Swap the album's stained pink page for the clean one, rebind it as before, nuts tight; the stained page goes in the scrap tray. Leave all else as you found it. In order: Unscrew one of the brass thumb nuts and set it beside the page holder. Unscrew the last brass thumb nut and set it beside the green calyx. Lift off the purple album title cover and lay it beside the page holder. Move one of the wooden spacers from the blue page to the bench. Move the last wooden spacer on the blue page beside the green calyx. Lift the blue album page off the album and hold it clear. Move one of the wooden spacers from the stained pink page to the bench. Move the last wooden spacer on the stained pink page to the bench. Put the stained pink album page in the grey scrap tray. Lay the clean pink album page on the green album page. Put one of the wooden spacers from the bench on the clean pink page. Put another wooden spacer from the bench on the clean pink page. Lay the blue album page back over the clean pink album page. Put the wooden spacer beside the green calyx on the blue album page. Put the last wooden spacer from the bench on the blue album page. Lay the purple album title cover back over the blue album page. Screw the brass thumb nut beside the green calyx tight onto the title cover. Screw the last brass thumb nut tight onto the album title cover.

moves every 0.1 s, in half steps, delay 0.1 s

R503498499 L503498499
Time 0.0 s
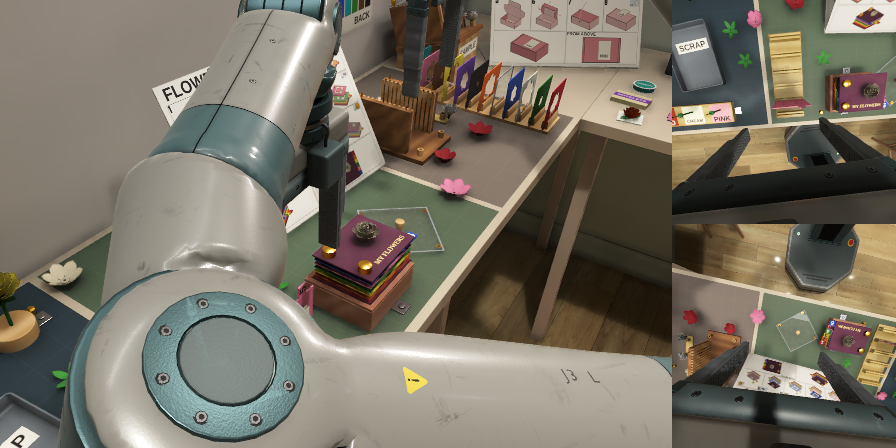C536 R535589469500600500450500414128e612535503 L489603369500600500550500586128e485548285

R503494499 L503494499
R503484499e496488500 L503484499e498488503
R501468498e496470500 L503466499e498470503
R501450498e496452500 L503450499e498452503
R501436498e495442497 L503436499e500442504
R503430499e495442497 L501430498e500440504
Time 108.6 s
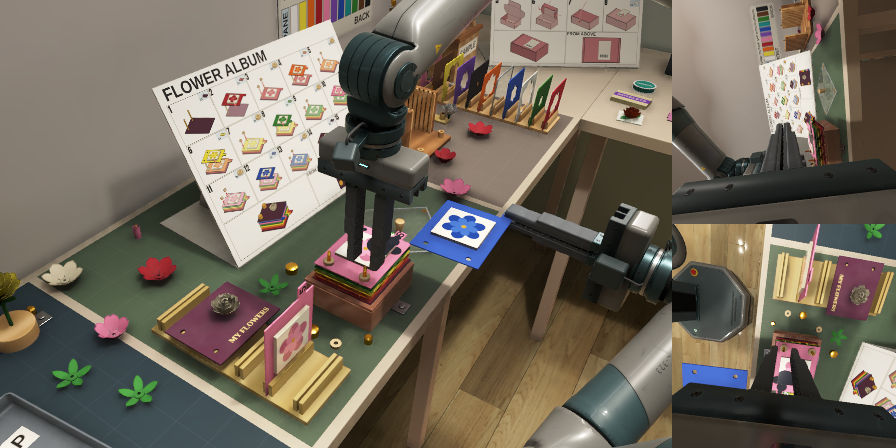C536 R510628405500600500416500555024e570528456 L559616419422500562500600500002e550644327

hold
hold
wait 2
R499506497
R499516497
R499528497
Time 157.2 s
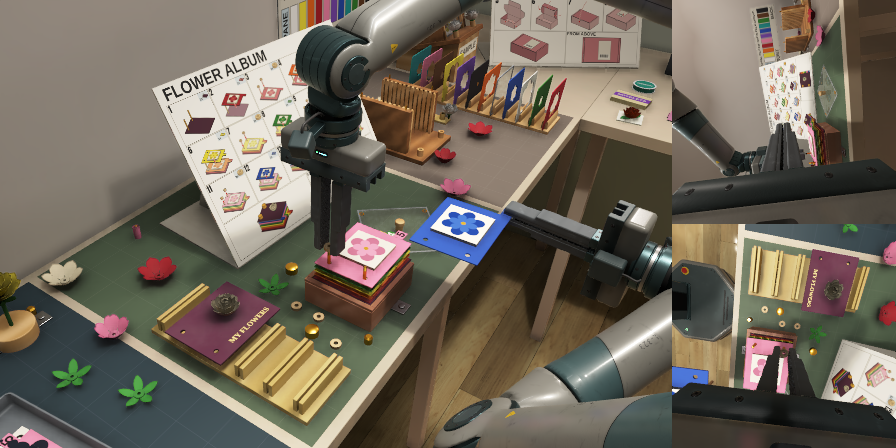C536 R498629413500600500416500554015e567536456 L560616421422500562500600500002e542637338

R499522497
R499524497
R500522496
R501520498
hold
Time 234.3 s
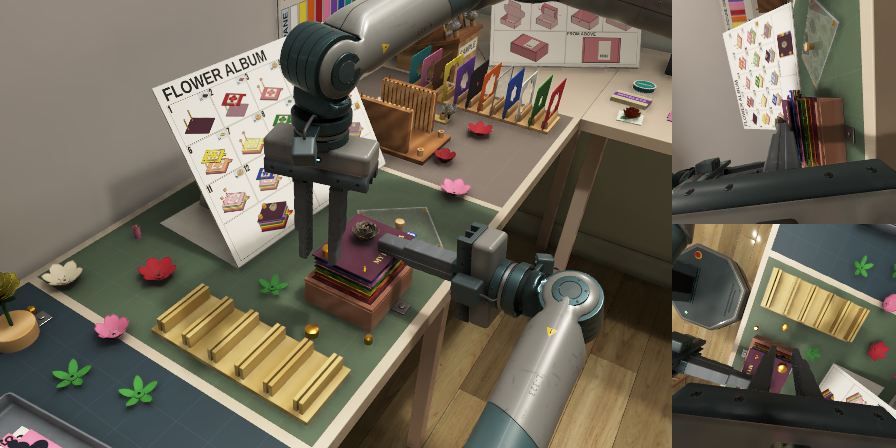C536 R494624401500600500406500535029e561538450 L517629418422513561511599493000e528643307

R497602482499510502500
R500596493499508502500
R501576498499506502500
R502548501
R502524501500502500500
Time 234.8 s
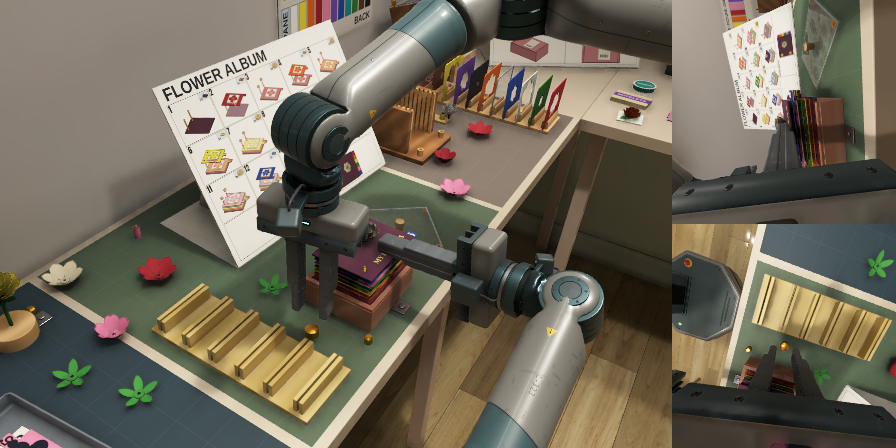C536 R492643396500600500409500541029e556550445 L517629418422513561511599493000e528643307

hold
hold
hold
R501498498500504500500
R500496500500508500500
R500494500499516502500
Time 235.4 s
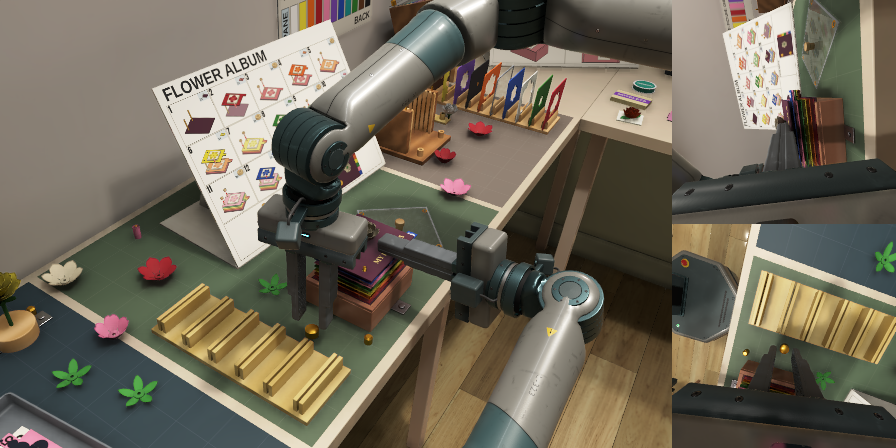C536 R493646396500600500409500542029e556551445 L517629418422513561511599493000e528643307

R500494500499520502500
R500504500
R500514500
R500528500
R501534498
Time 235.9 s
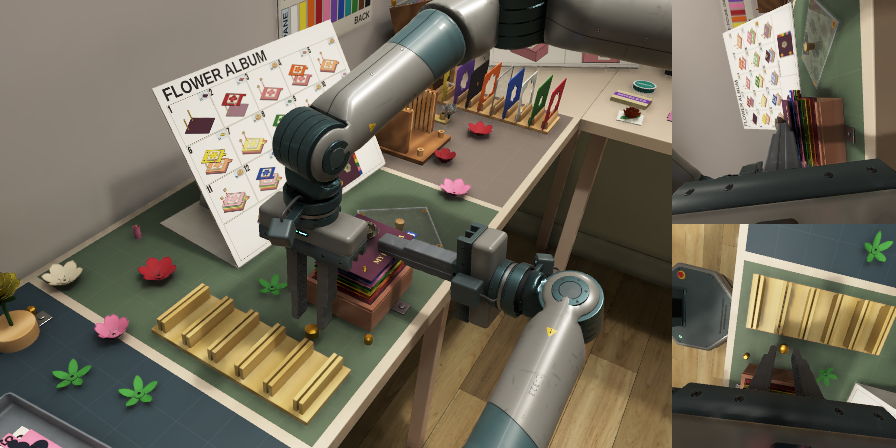C536 R492646396500600500414500550029e556551445 L517629418422513561511599493000e528643307

R501534498
R501526498
R502516501
R502506501500500500486
hold
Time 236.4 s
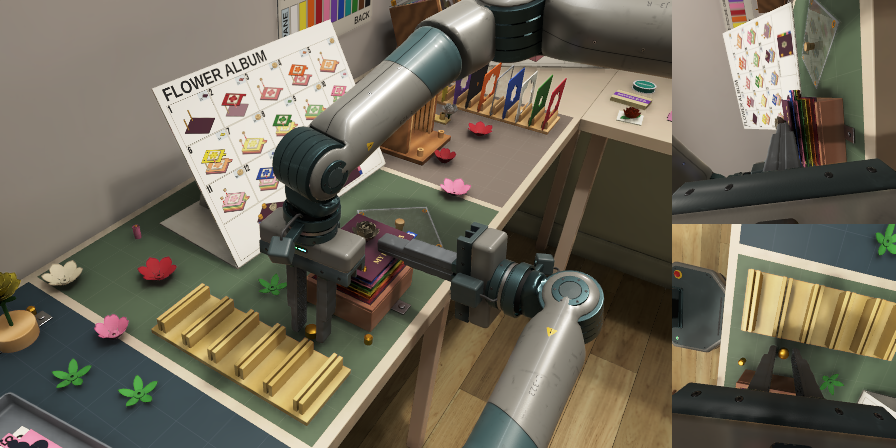C536 R492652396500600500414500550029e556555445 L517629418422513561511599493000e528643307

hold
R501500498
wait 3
R503492499
R503482499
R500470500
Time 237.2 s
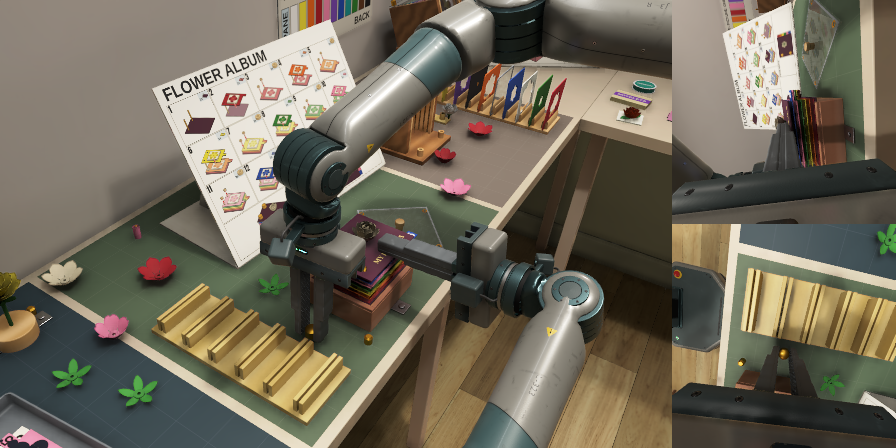C536 R492652396500600500414500550019e556555444 L517629418422513561511599493000e528643307

R500464500500498500500
R500458500500478500500
R501456498500454500500
R501446498500424500500
R502436501500402500500
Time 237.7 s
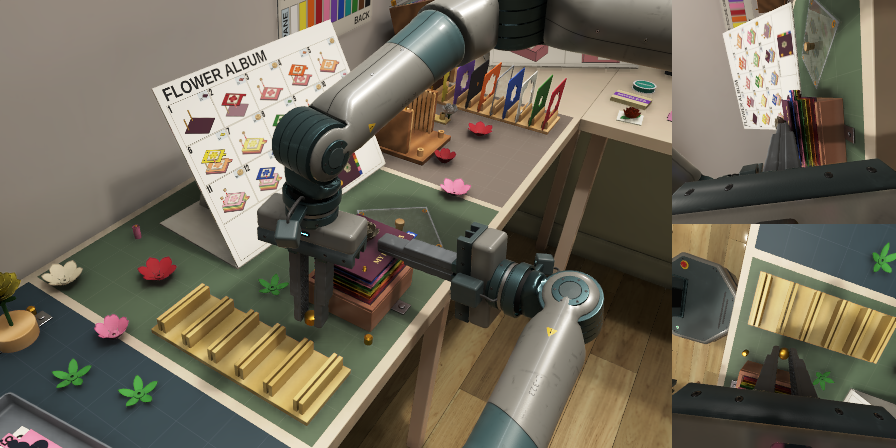C536 R492645396500600499407500537019e556551445 L517629418422513561511599493000e528643307

R502428501500386500500e506458506
R502424501500380500500
R504426500500376500500
R508430502500376500500
R520444509500376500500
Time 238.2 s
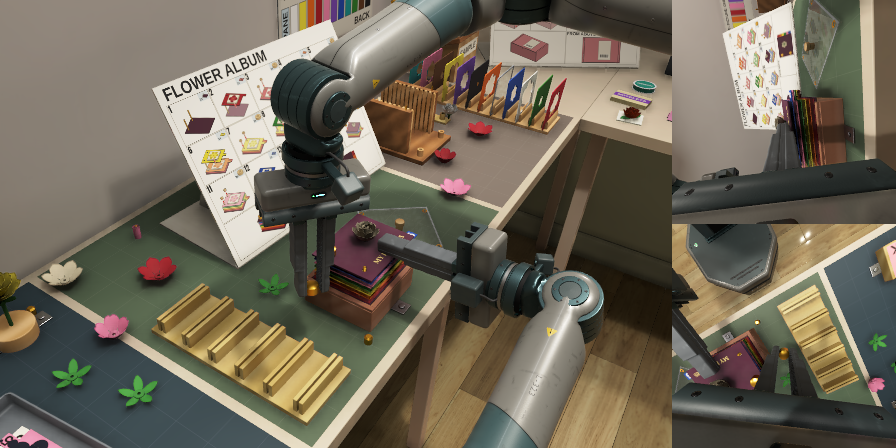C536 R492630396500600499409499460019e558544447 L517629418422513561511599493000e528644307

R534462517502376501500
R550480526502376501500
R561490530501376498500
R566496533501376498500e546498549
R566500533501378498500e545500546
